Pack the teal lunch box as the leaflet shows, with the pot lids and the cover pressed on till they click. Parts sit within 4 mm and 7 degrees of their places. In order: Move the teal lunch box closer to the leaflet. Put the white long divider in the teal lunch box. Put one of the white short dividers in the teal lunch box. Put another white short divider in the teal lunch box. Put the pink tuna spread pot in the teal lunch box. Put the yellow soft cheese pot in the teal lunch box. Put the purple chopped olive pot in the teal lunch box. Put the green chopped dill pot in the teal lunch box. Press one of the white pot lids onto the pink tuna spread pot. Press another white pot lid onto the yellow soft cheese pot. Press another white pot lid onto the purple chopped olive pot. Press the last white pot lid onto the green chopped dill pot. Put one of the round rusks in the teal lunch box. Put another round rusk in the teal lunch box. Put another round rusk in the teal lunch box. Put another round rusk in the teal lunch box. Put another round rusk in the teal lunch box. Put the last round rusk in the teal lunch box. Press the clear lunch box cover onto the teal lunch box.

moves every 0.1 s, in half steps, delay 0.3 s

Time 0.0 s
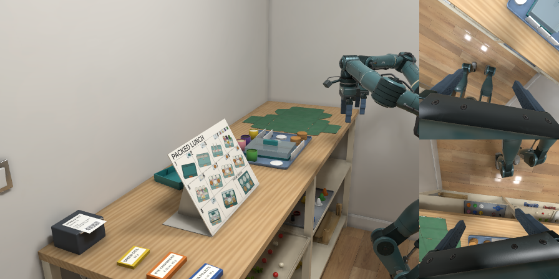C520 R668638717501600499487499401110e730591759 L631627657499600501514500599110e641583583

hold
B504501502
B513502508
B527504516
B540507524
B550509530
B556510534
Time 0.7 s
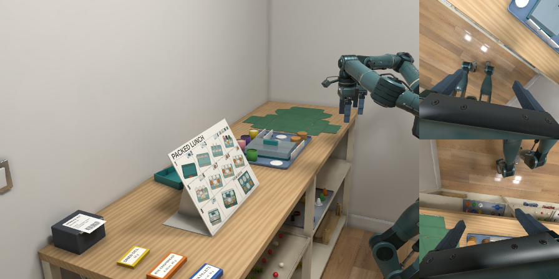C520 R665638717500600499488499401110e727591759 L629626656499600500513500599110e639583582

B560511536
B561512537
B559511536
B553510532
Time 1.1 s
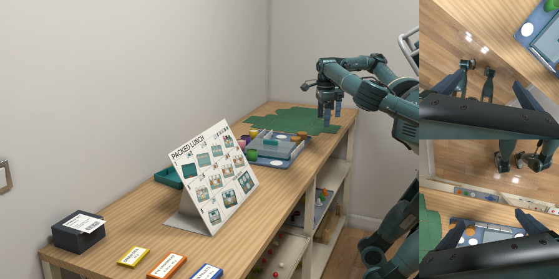C520 R633638709501600499497499400110e695591757 L602627644499600500503500600110e623583574

B546508527
B535506521
B521504514
B508502506
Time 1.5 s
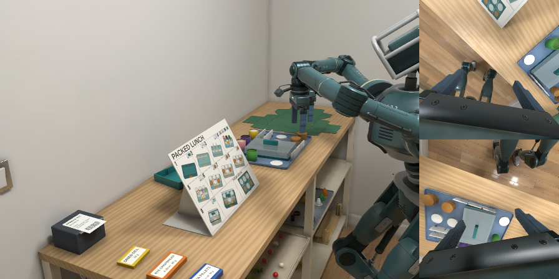C520 R599638696501600500508500400110e656591750 L576627629499600500492500600110e603583561

hold
hold
hold
hold
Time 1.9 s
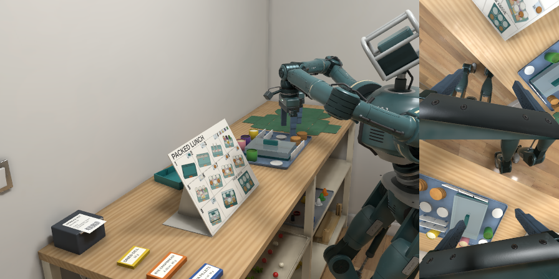C520 R589638691501600500511500401110e639591746 L568627623499600501489499599110e596583555

hold
hold
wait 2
R498500501498504501500
R496502501496510500500
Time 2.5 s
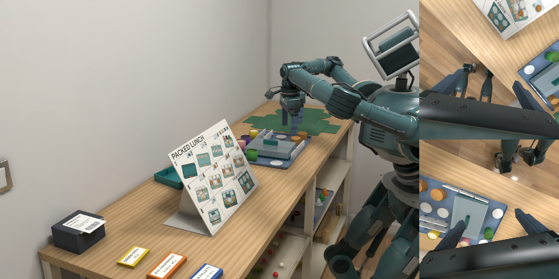C520 R589638691501600500511500401110e640591747 L568627624499600500489500599110e596583555

R493502503494514500500e508506505
R491502504489516500500e510508505
R489504504487520501500e513510506
R486506508487526499500e514514508
R481506507485530499500e511516507
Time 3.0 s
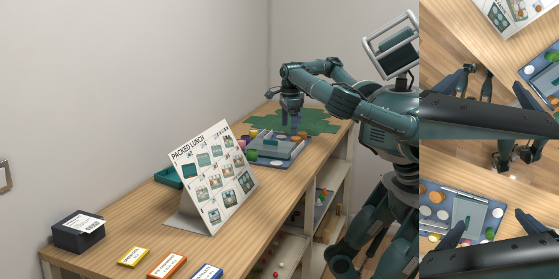C520 R589638692501600497505497400110e641592747 L568627624499600500489500599110e596583555

R479506506482532498500e512520508
R479508506480534497500e512524508
R475508507478538498500e512530508
R471510507475540497500e512532508
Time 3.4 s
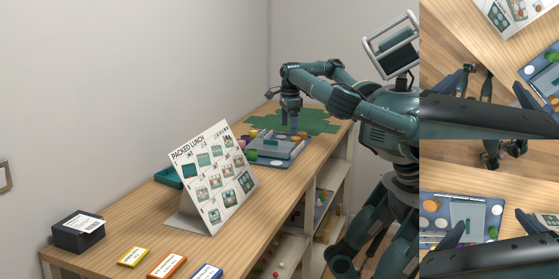C520 R586639693500599488489488401110e643595748 L568627624499600500489500599110e596583555

R468512506474542495500e507530506
R465514503474542493500e502532506
R462516502471542492500e500532504
R460518500470542490500e497530503
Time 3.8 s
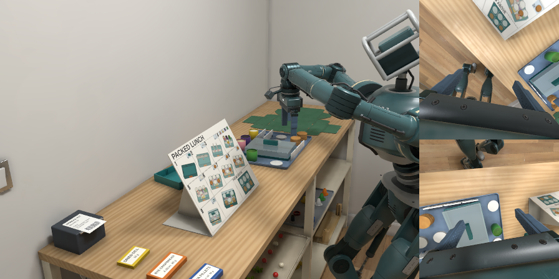C520 R581640694496596473463473411110e645601750 L568627624499600500489500599110e596583555

R457518499472542487500e488532502
R454520496473542485500e485532499
R453520494473542485500e480526499
R452522492475540484500e480528497
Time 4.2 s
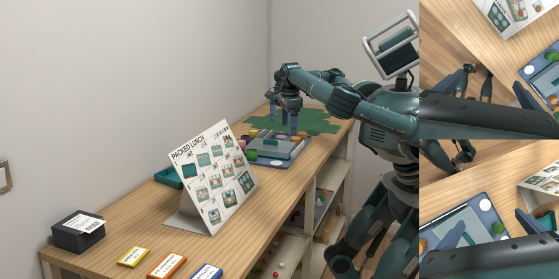C520 R572644695489588453433459438110e645608751 L568627624499600500489500599110e596583555

R450522491477538483500e475524497 Le502498499
R447520490477536483500e473520495
R442520488476540481500e467516493
R446524486480536480500e467508491 Le501498502
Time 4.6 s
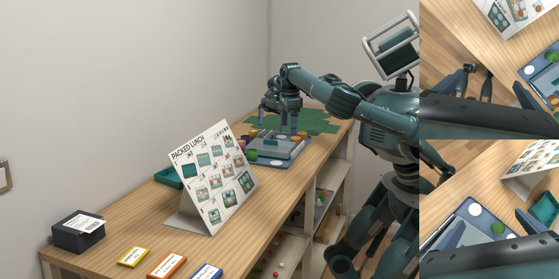C520 R562648694483578440413459471110e641615751 L568627624499600500489500599110e596583555

R449522489484532480500e465504492
R448516492487534482500e465500492
R451516495488532481500e469494492
R452514499490530485500e471492492
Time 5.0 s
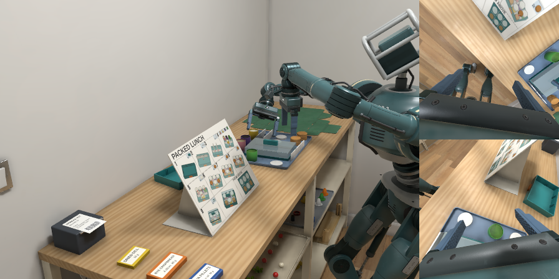C520 R550653692477571433405470501110e635618749 L568627624499600500489500599110e596583555

R453512501492528486500e471490492
R456510504495526487500e476488492
R460506509496526489500e476486492
R464504512496524491500e479482491 Le500500500
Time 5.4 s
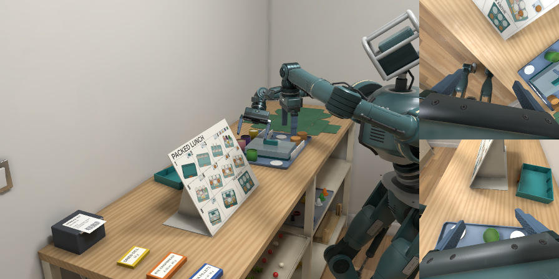C520 R539656691470568433405485526110e628617747 L568627624499600500489500599110e596583555

R466502513499522492500e481482490
R469500514500520494500e484484491
R472498515500518496500e486484492
R476498516500516496500e489486493
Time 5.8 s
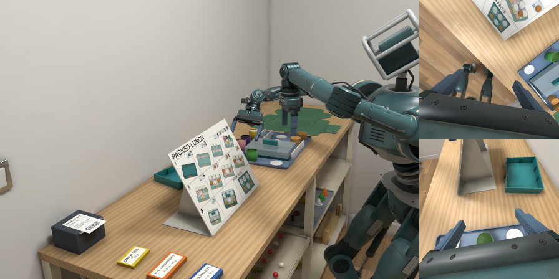C520 R531658692465568436410495544110e622614745 L568627624499600500489500599110e596583555

R480498514500514496500e489486493
R485498512499512498500e492490497
R488496509500508500500e499490498
R494498507500506500500
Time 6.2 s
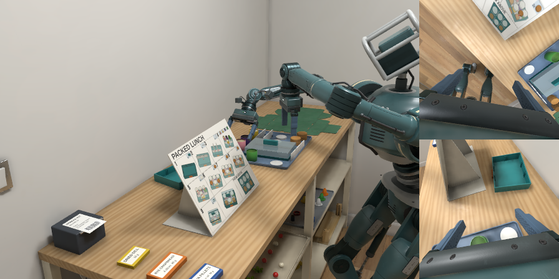C520 R524657695459570441417499556110e619611743 L568627624499600500489500599110e596583555

hold
hold
hold
R486506486500500500460 L507502478
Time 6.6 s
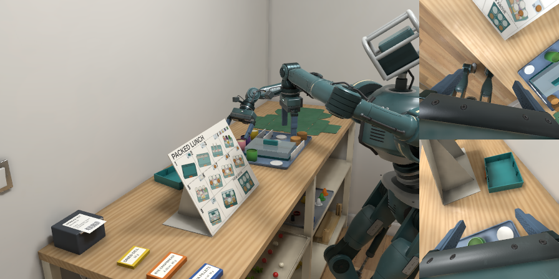C520 R522657697456570444421500561110e618609742 L568627624499600500489500599110e596583555

R470512471500502500460 L515504454
R454518451500502500460 L521508426
R441522439499504503460 L525510409
R436526432499504503460 L530510403
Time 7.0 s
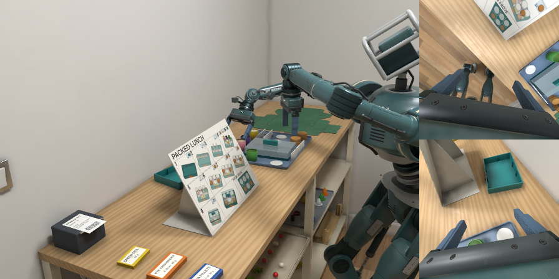C520 R520658696456570444421500562101e617609742 L569627621499600500489500599110e596583553

R436526432499504503460 L531510401
R437526430497504503460 L531510401
R441526428497502503465 L531508401
R446526426 L528508399
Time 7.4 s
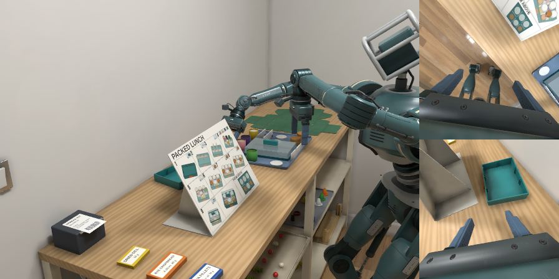C520 R507663683454570445423500564065e605610733 L575629602499600501489499599110e600585534

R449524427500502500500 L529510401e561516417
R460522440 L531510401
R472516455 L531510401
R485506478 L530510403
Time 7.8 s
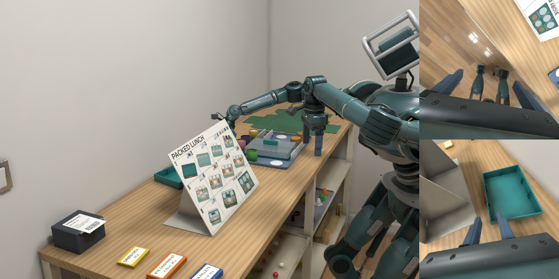C520 R495668667453568444424500565029e592614720 L581631580499600501489499599110e609589514

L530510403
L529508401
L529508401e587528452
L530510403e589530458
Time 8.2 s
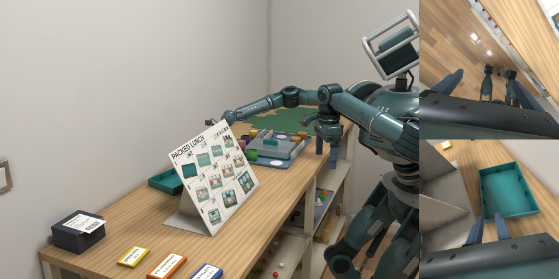C520 R490671659453569445424500565026e586617710 L588633559499600501489499599110e625595498

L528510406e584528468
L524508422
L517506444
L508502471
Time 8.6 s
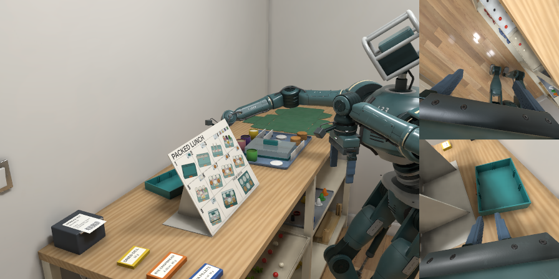C520 R490671659453569445424500565026e586617710 L595636538499600501489499599110e643602487

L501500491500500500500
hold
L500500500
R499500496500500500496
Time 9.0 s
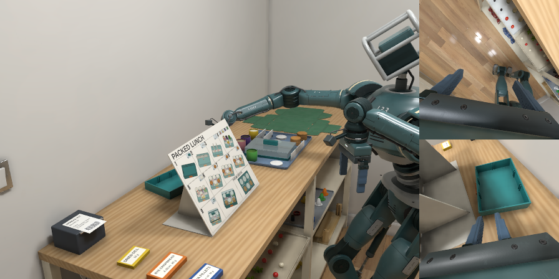C520 R490671659453569445424500565026e586617710 L598637527499600500489500599110e654606484

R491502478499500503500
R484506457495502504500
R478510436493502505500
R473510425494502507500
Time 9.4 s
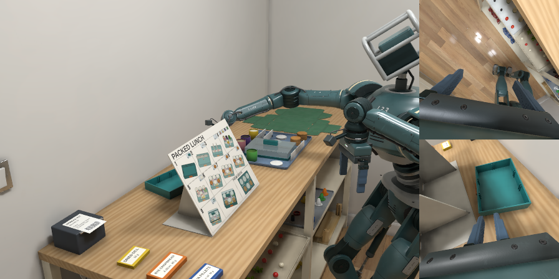C520 R489671659452568445424500565022e586617710 L598637527499600500489499599110e654606484

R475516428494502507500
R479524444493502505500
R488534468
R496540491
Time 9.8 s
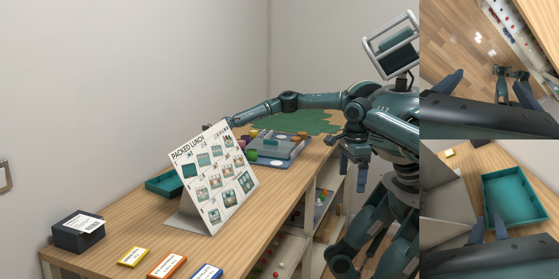C520 R484673645449564442425500566022e582620701 L598637527499600500489500599110e654606484

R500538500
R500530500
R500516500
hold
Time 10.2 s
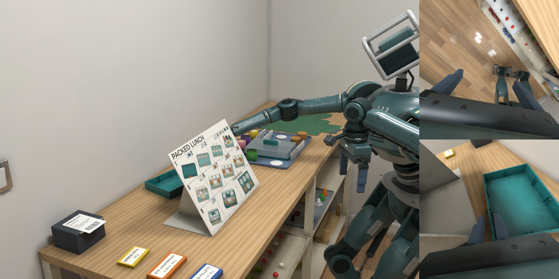C520 R482680639448562441426500567022e580627692 L598637527499600500489500599110e654606484

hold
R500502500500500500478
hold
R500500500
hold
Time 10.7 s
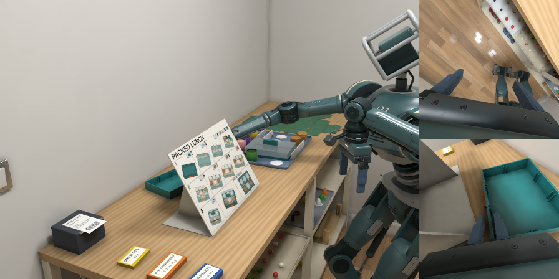C520 R482683639448562441425500567022e580629691 L598637527499600500489499599110e654606484

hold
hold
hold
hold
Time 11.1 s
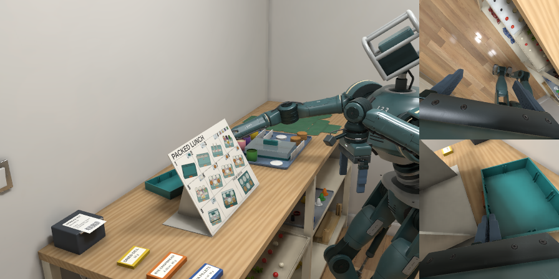C520 R482684639448562441426500567004e580629691 L598637527499600500489499599110e654606484

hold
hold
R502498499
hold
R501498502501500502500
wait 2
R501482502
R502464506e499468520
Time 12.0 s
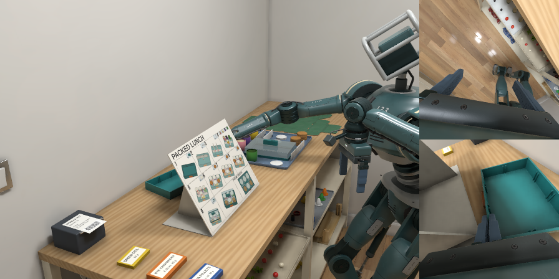C520 R482684639448562441426500567004e580629691 L598637527499600500489499599110e654606484

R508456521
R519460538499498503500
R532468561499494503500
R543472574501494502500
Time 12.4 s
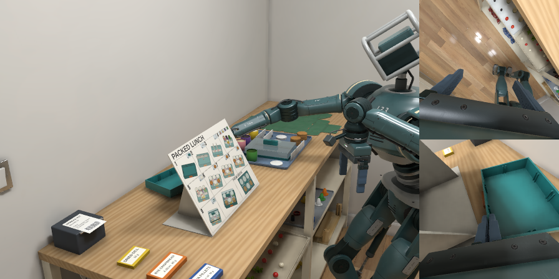C520 R482681640448562442426500567004e580626693 L598637527499600500489499599110e654606484

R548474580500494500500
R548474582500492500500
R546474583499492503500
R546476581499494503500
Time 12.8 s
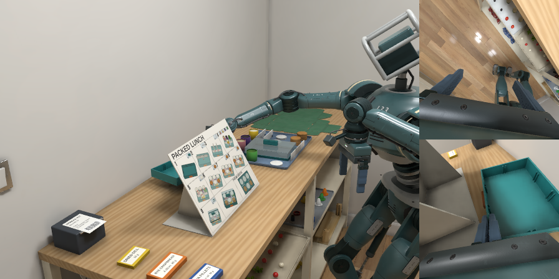C520 R489673652449562440424500565004e585620708 L598637527499600500489499599110e654606484

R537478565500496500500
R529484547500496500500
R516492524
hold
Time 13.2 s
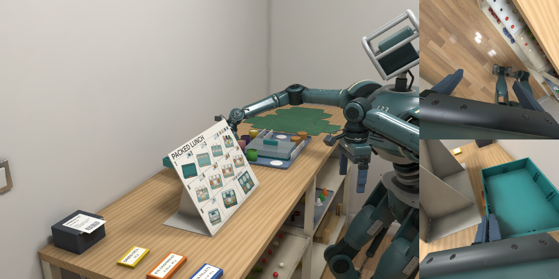C520 R499668669452562438421500561004e596617724 L598637527499600501489499599110e654606484

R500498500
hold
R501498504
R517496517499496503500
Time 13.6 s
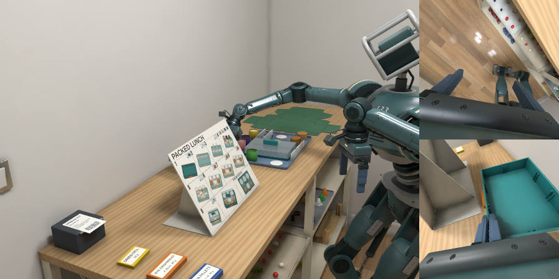C520 R503666675453562437420500560004e600617729 L598637527499600500489499599110e654606484

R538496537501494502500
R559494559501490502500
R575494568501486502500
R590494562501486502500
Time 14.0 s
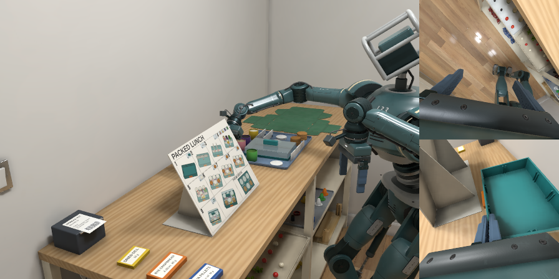C520 R505666677454562436419500558004e601617730 L598637527499600500489499599110e654606484

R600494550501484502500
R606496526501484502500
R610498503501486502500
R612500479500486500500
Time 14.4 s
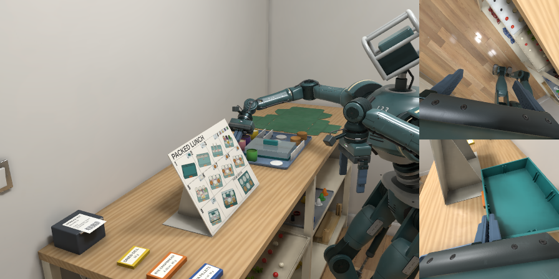C520 R523665691460562433414499550004e615617740 L598637528499600500489499599110e654606484

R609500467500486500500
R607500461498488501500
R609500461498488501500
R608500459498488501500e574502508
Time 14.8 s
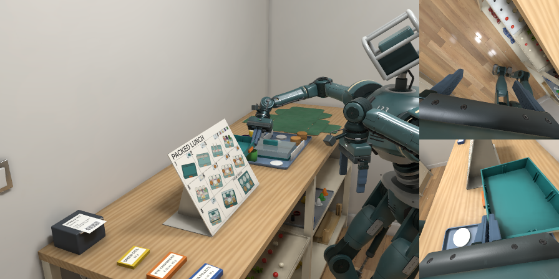C520 R543665691466563430409498542004e633616749 L598637527499600500489499599110e654606484

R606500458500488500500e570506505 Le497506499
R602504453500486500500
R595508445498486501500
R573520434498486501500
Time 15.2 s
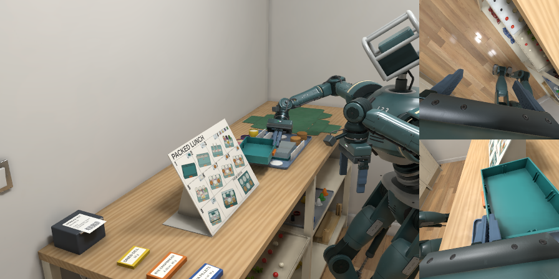C520 R567665683472563427406498534004e649615752 L598637527499600500489499599110e654606484

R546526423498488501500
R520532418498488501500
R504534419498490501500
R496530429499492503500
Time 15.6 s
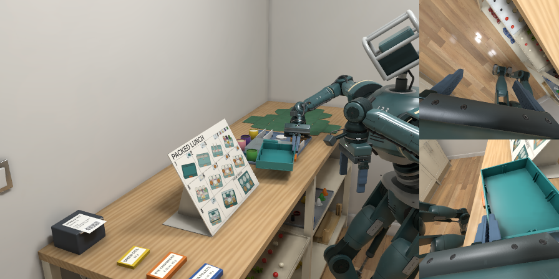C520 R586667671479563425403498525004e658615752 L598636527499600500489499599110e654606484

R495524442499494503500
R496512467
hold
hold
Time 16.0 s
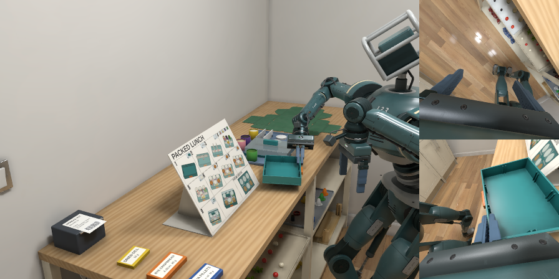C520 R588675653486563423402499517004e642617751 L598637527499600500489500599110e654606484

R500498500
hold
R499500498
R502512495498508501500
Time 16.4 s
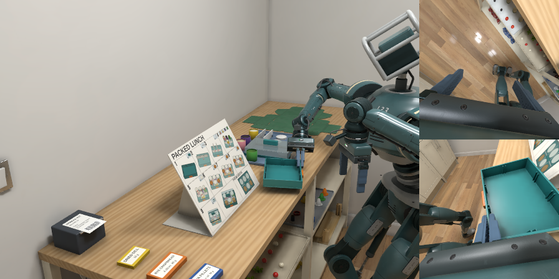C520 R588676651486563423401499517004e637618750 L598637527499600500489500599110e654606484

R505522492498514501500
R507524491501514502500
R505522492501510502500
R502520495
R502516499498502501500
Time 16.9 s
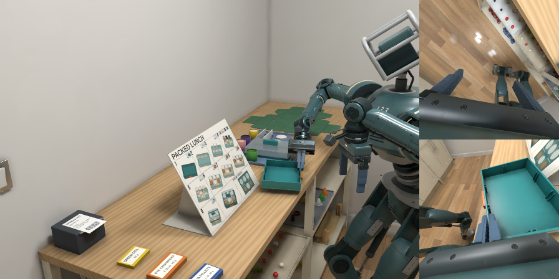C520 R588679650482562424402499522004e637618750 L598637527499600500489499599110e654606484

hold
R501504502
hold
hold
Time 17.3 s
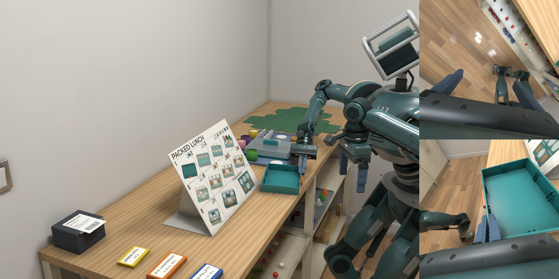C520 R589683648478562425404498527004e635619749 L598637527499600500489499599110e654606484

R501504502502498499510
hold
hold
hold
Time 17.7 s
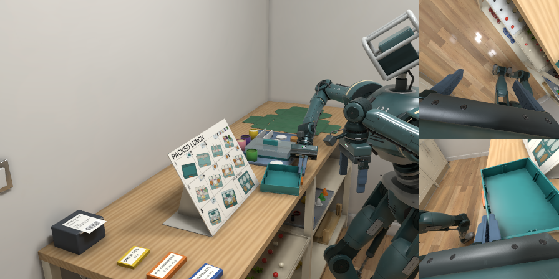C520 R589683648478562424404499527004e635619749 L598637527499600500489499599110e654606484

R500494500
R500482500
R498472501
R498464501500502500500
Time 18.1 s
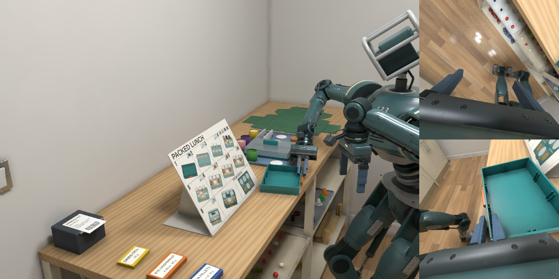C520 R589684648479562425404499526014e635619749 L598637527499600500489499599110e654606484

R491454510507502497500
R474442527521500492500
R469448554530500489500
R475470586534506489500
